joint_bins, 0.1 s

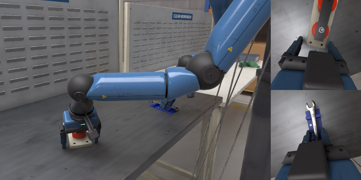R joints -34 -37 125 -25 -87 88, 244 -219 26, 25 -34 -91, -79 -61 0, 36. L joints -5 24 64 24 -80 -72, 599 83 20, 11 -41 -91, -96 -27 0, 90. Torso joints 785. Base. Camera 503 766 391, -11 -95 -28, -99 11 2

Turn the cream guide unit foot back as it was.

128 128 129 128 127 128 107 128 128 128 128 128 128 243 128 128 128 128
